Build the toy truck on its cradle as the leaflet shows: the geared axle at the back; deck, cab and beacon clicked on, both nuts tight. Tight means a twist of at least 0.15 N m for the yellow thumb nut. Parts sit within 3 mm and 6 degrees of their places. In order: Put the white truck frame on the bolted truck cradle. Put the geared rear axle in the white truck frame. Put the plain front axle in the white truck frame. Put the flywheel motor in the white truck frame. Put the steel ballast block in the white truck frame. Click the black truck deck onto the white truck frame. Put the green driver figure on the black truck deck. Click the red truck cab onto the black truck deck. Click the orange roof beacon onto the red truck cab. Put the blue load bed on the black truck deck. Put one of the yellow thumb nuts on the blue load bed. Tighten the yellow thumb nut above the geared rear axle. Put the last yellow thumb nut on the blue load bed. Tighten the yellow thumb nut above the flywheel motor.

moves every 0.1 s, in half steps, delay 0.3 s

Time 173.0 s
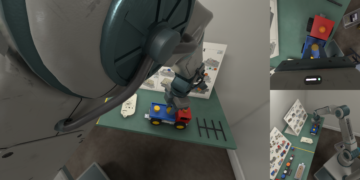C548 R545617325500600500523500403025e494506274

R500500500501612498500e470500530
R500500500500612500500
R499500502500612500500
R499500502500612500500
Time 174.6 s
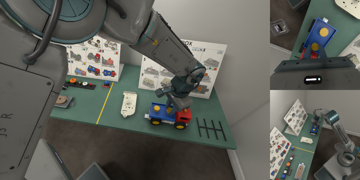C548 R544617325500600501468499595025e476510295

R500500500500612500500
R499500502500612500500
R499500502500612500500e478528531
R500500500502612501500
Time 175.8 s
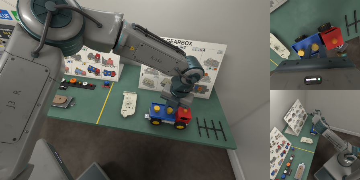C548 R544617325501600500582500442025e463526313

hold
hold
hold
R499500502500500500513
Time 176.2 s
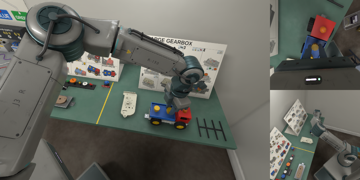C548 R544617325501600500524500403025e460532317

hold
hold
hold
R500500497502474501500
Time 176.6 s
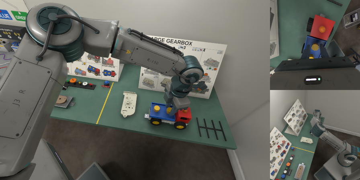C548 R544617325501600500523500403038e460532317

R500500497500430500500
R501500498500400500500e511474483
R500500500500390500500
R500500500500388500500
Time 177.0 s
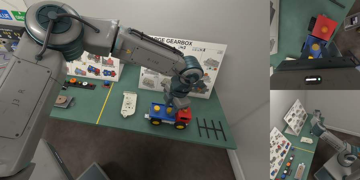C548 R544617325501600501546500411038e461530315

R501498498500388500500
R501500498498388499500e515474479
R500500500498388499500
R497500500500388500500
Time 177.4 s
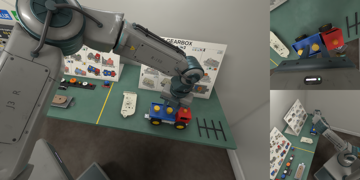C548 R544617325500600501593500464038e463525312

R500498500500388500500e520474472
R501500498500388500500
R500500500500388500500
R500500500500388500500e520480472
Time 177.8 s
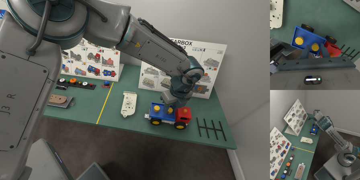C548 R544617325501600501584499554038e468518305

R498500499500388500500
R500500500500388500500
R501498498500388500500
R500500500498388499500
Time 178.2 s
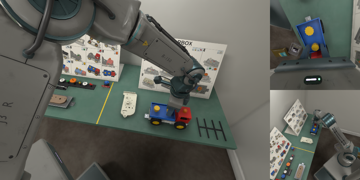C548 R544618325500600501516499599038e473513299

R499500502498388499500e519488477
R500500500499388502500
R501498498499388502500
R501498498500388500500
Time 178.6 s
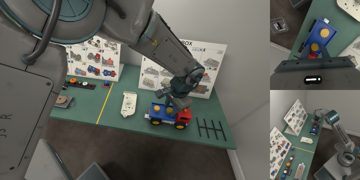C548 R544617325501600501437500578038e478509293

R498500499500388500500
R500500500500388500500e520492475
R500500500500388500500
R499500502500388500500
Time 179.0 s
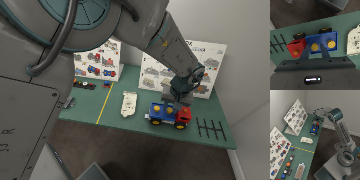C548 R544617325500600500400500505038e483507286

R500500500500390500500
R500500500500390500500
R500500500500388500500
R500500500500388500500e519500477
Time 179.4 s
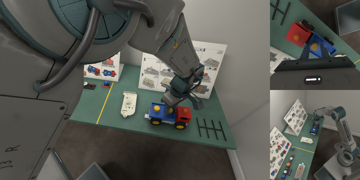C548 R544617325500600500429500429038e488506281

R500500500500388500500
R500500500500414500500
R501500498500458500500
hold
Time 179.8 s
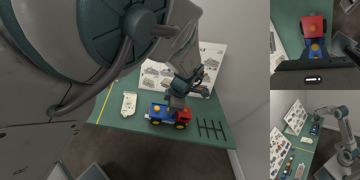C548 R544617325501600500505500400038e493506275

hold
hold
R500500500500500500463
hold
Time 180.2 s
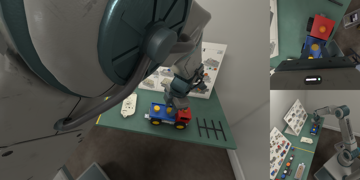C548 R544617325501600500524500403038e494506274

hold
hold
R500500500500526500500
R500500500500570500500
R500500500500600500500
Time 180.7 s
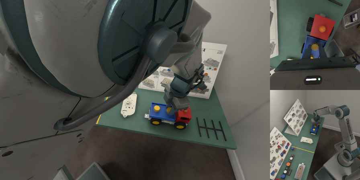C548 R544617325501600500524500403025e494506274

R500500500500610500500
R500500500500612500500e473500530
R500500500500612500500
R500500500500612500500
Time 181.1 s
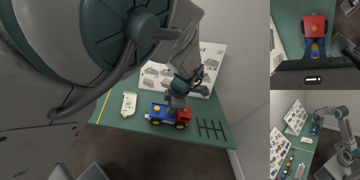C548 R544617325501600500480501402025e492506276

R498500499500612500500
R498500499500612500500
R498500499500612500500e474508533
R498500499500612500500
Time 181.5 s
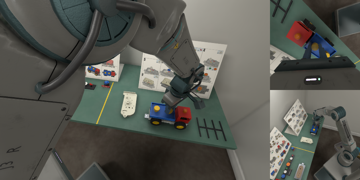C548 R544617325500600500409500458025e485507284

R497500500500612500500
R497500500500612500500
R497500500500612500500
R497500500500612500500e474516533
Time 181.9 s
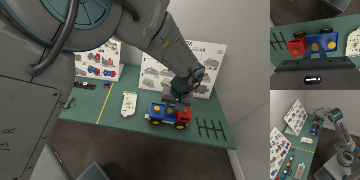C548 R544617325500600501408500540025e480508290

R497500500500612500500
R497500500500612500500
R497500500500612500500
R497500500500612500500
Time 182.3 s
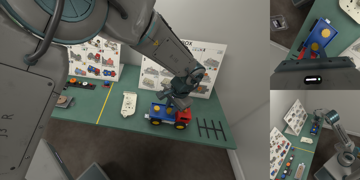C548 R545617325500600501459499591025e477510295

R497500500502612501500e476524532
R497500500502612501500
R496500502500612500500
R497500500500612500500
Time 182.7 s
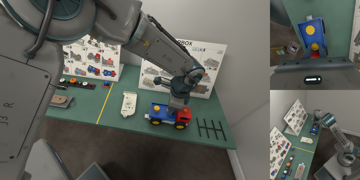C548 R544618325501600500549499587025e470516303

R497500500502612501500
R499500502502612501500
R499500502500612500500e482534529
R499500502500612500500
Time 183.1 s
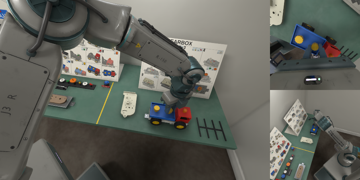C548 R544618325501600501598499521025e466521308

R499500502500612500500
R499500502502610501500e484532523
R499500502502612501500
R499500502502588501500
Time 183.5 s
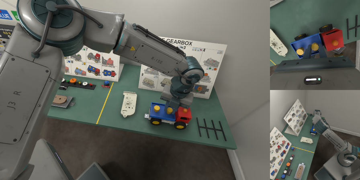C548 R544618325500600500587500450025e463526313

R499500502502542501500
hold
hold
R499498502502500501513
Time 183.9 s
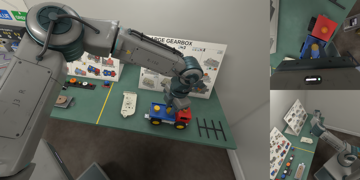C548 R544618325501600500525500403025e460533317

hold
hold
hold
R501502498500492500500
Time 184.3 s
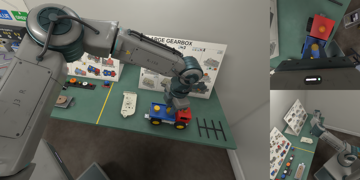C548 R544618325501600501523500403038e460532317

R501502498500456500500
R500500497500416500500e509478486
R501498498498398499500
R500500500498396499500
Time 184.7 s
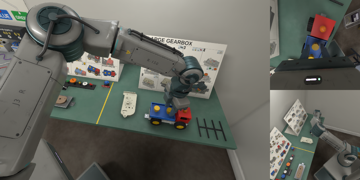C548 R544618325500600501529501404038e461531316

R500500500500394500500
R500498500500394500500e515474479
R500498500500396500500
R500500500500396500500
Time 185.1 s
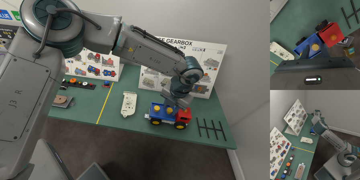C548 R544618325500600501586500450038e464525312

R501500498500394500500
R500500500500394500500e515478479
R499498502500396500500
R500498500498396499500
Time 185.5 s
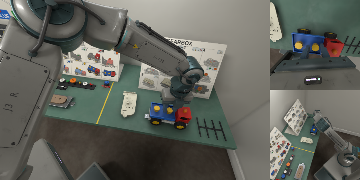C548 R544618325500600501599500516038e466521308

R500500497498396499500
R501500498500396500500
R500500500500394500500
R500500500500402500500e518486478
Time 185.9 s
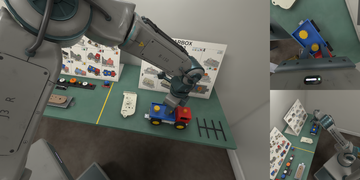C548 R544618325500600500558499581038e470516303

R500498500500440500500
R500500500500478500500
R500500500
hold
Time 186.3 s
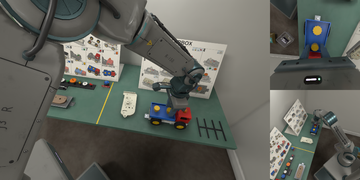C548 R544618325501600501480499598038e475511297

hold
hold
R501500498500500500463
hold
hold
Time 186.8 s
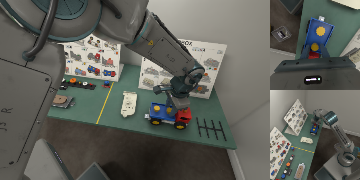C548 R544617325501600501476499597038e475511297

hold
R500500500500508500500
R500500500500546500500
R500500500500586500500
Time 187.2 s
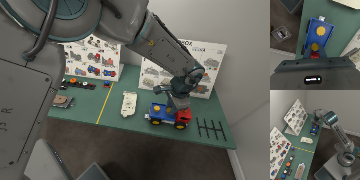C548 R544618325501600501476499597025e475511297

R500500500500606500500
R500500500502610501500
R500500500502610501500e479526532
R500502500500606500500
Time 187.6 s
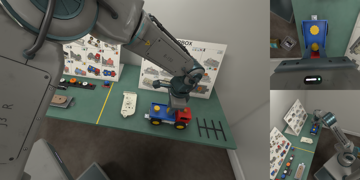C548 R544618325501600500529499596025e472514300

R500502500500586500500
R500500500500564500500
R500502500500554500500
R500502500500554500500
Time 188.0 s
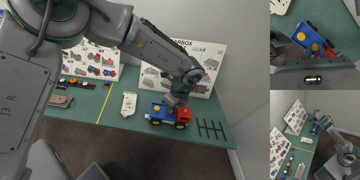C548 R544618325500600501586500550025e468519306

R500502500500554500500
R500502500500554500500
R500502500500554500500
R500502500500550500500e490518515
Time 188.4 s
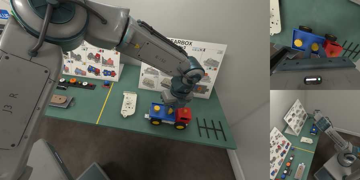C548 R544618325500600500599500512025e466521309

R500502500500532500500
hold
hold
R500498500
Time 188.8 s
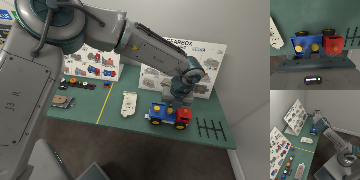C548 R544618325500600500598500480024e465524311

R499496502500502500513
hold
hold
hold
hold
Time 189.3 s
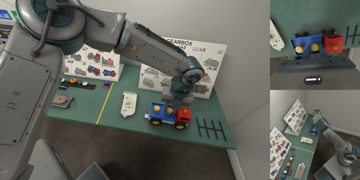C548 R544617325500600500598500479037e464524311

hold
R500484500
R500466500500498500503
R497442497504492501500
R494428495506484502505
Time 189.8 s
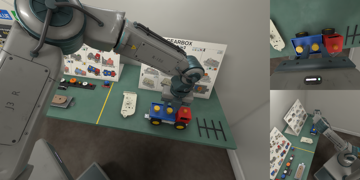C548 R544616325500600500598500478037e464523311

R489426491510472503500
R485434490515460504506
R483442489516452505500e501448452
R482444488516450505507e504454451
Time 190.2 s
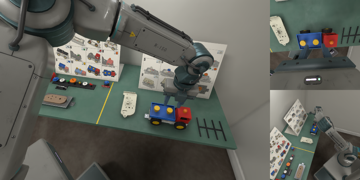C548 R543602324499600505600502491045e462514304

R479446491519448505500e506456448
R479444488519448505506
R480444486518448507500
R482448488516450505505
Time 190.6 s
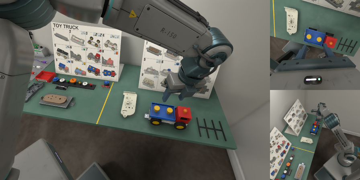C548 R539590322492598516596504528058e463503293

R482454490515458504500
R484462492512466504500
R489474494509476505500
R495484496506484502500
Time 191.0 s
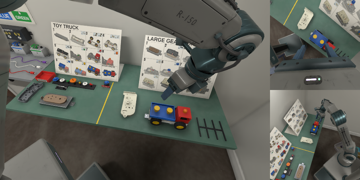C548 R535580319482596522582502558069e464498285

hold
R498498499
hold
hold
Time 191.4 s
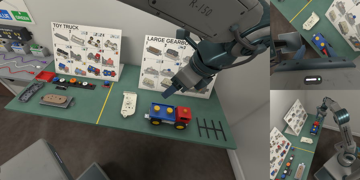C548 R533574318476594525571499570069e466495280

hold
hold
hold
hold
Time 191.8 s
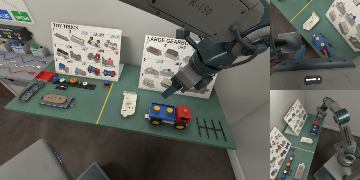C548 R533574318476594525571499570069e466495280

hold
hold
hold
hold
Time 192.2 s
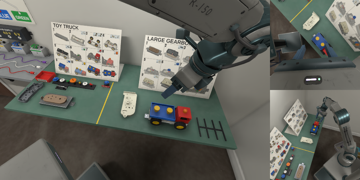C548 R533574318476594525571499570069e466495280

done
